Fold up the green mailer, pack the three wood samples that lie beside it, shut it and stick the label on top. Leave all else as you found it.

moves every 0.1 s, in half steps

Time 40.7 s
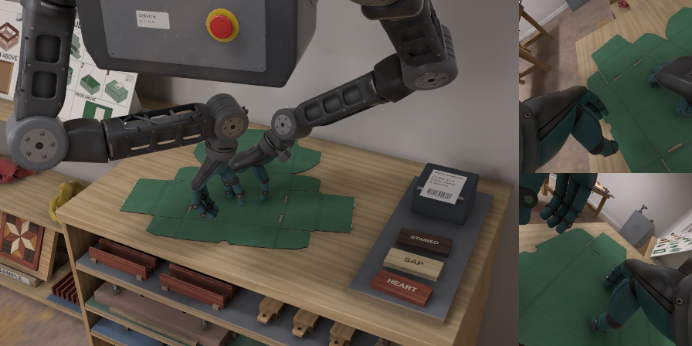C533 R485717570500600500403500524062t517508624i521587626m504583625r488586622e571615531 L474698536541591491589458481052t515487624i521420626m504419626r488419622e395634498

L495504478
L491510459
L487520445
L487528443500502500500e482488482
L491536461e489494495
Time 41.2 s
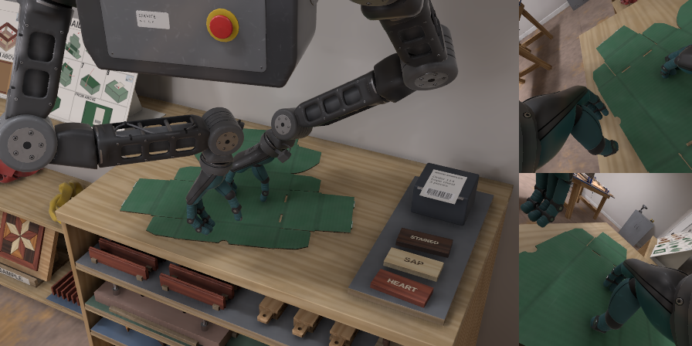C533 R485717570500600500403500524062t517508624i521587626m504584625r488586622e571615531 L472702526541591491588458480052t515487624i521420626m504419626r488419622e392632493

L496542482e500502502
L499540494e506504503
L498536496e507504505
L498520498
hold
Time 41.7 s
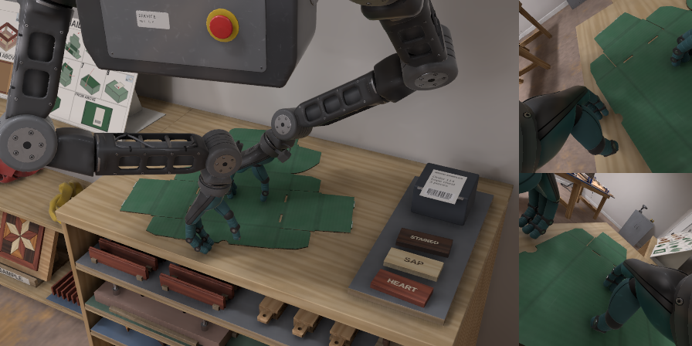C533 R485717570500600500403500524062t517508624i521587626m504584625r488586622e571615531 L471711524541591491588458480052t515487624i521420626m504419626r488419622e392632494

L500500498
hold
L500502498
L500506498
L499508496
L499510496
